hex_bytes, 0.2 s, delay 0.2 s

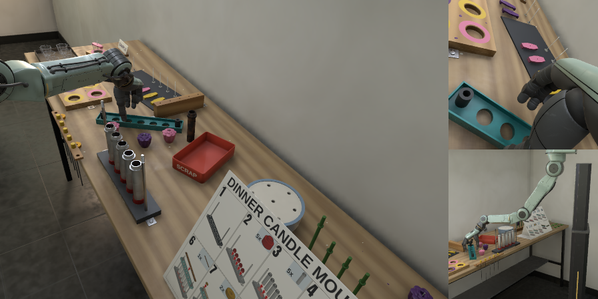R -283 631 990, 0 100 0, 4 0 100, 68, tips 19 13 149, 31 100 150, 9 100 150, -13 48 79. Base. Camera 689, 7 61 79, 99 -11 0

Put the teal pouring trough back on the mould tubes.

787802828800800800693800800800800800800800800800800800800800800800
